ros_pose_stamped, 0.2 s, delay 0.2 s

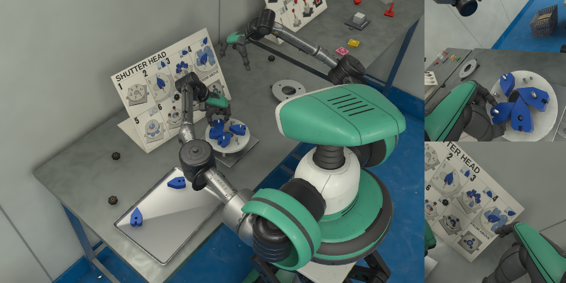R 579 -292 221, -1 0 -100, 100 0 -1, 96, tips 15 -12 123, 23 106 124, 6 106 125, -10 40 66, -21 39 60. L 516 -134 71, -4 3 -100, 48 88 1, 21, tips 14 -21 125, 15 -69 126, 6 -45 62, -10 -43 55, -22 -42 51. Base. Camera -148 669 1152, 43 -50 -75, -75 -66 0
right_pose: {position: {x: 0.5785, y: -0.2923, z: 0.2206}, orientation: {x: -0.707, y: -0.707, z: 0.002, w: 0.003}}
right_gripper: {position: 0.0960}
right_thumb: {thumb_x: 0.0150, thumb_y: -0.0123, thumb_z: 0.1230}
right_index: {index_x: 0.0232, index_y: 0.1055, index_z: 0.1243}
right_middle: {middle_x: 0.0061, middle_y: 0.1063, middle_z: 0.1253}
right_ring: {ring_x: -0.0097, ring_y: 0.0403, ring_z: 0.0664}
right_little: {little_x: -0.0210, little_y: 0.0389, little_z: 0.0600}
left_pose: {position: {x: 0.5161, y: -0.1342, z: 0.0715}, orientation: {x: -0.249, y: -0.968, z: -0.009, w: 0.022}}
left_gripper: {position: 0.0207}
left_thumb: {thumb_x: 0.0143, thumb_y: -0.0210, thumb_z: 0.1245}
left_index: {index_x: 0.0147, index_y: -0.0687, index_z: 0.1258}
left_middle: {middle_x: 0.0062, middle_y: -0.0446, middle_z: 0.0623}
left_ring: {ring_x: -0.0103, ring_y: -0.0434, ring_z: 0.0555}
left_little: {little_x: -0.0219, little_y: -0.0416, little_z: 0.0508}
base: {forward: 0.0000, left: 0.0000, turn_left: 0.000}

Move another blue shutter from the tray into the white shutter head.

right_pose: {position: {x: 0.5785, y: -0.2922, z: 0.2208}, orientation: {x: -0.707, y: -0.707, z: 0.002, w: 0.003}}
right_thumb: {thumb_x: 0.0149, thumb_y: -0.0120, thumb_z: 0.1231}
right_index: {index_x: 0.0231, index_y: 0.1056, index_z: 0.1243}
right_middle: {middle_x: 0.0059, middle_y: 0.1063, middle_z: 0.1253}
right_ring: {ring_x: -0.0098, ring_y: 0.0403, ring_z: 0.0662}
right_little: {little_x: -0.0209, little_y: 0.0390, little_z: 0.0601}
left_pose: {position: {x: 0.5136, y: -0.1204, z: 0.1164}, orientation: {x: -0.192, y: -0.981, z: -0.005, w: 0.019}}
left_gripper: {position: 0.0313}
left_thumb: {thumb_x: 0.0143, thumb_y: -0.0125, thumb_z: 0.1245}
left_index: {index_x: 0.0148, index_y: -0.0787, index_z: 0.1258}
left_middle: {middle_x: 0.0062, middle_y: -0.0441, middle_z: 0.0663}
left_ring: {ring_x: -0.0103, ring_y: -0.0424, ring_z: 0.0570}
left_little: {little_x: -0.0219, little_y: -0.0406, little_z: 0.0518}
base: {forward: 0.0000, left: -0.0001, turn_left: 0.000}
